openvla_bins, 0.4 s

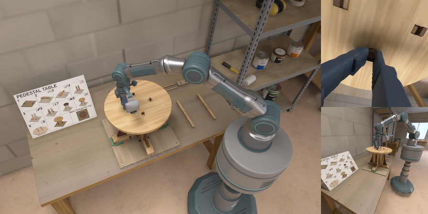R -190 -4 1496, -1 64 76, 43 69 -58, 14. Base. Camera 2247, 2 -62 -79

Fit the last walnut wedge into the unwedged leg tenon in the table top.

128 132 132 127 129 127 30 128 128 128
